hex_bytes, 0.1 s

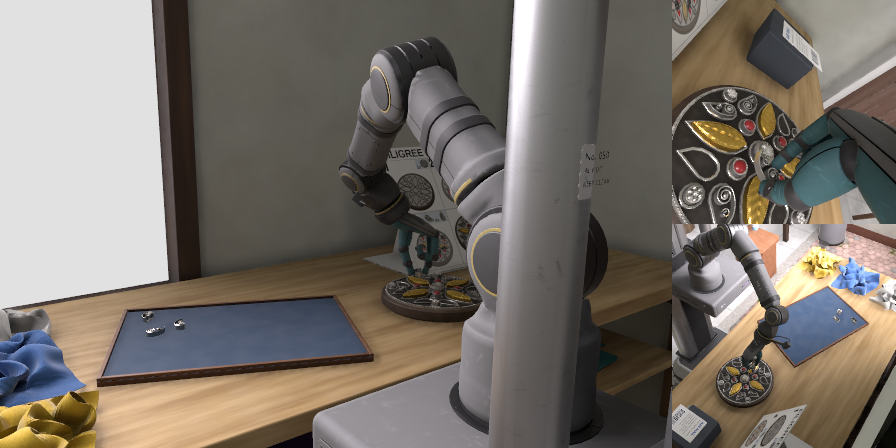R 152 302 1031, 3 100 0, 98 -3 18, 6, tips 13 25 105, 13 51 106, 5 37 59. Base. Camera 373, 0 21 98, 100 0 0

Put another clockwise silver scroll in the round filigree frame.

81E8F98207FF7FB8CAFFF800800800800800800800800800800800800
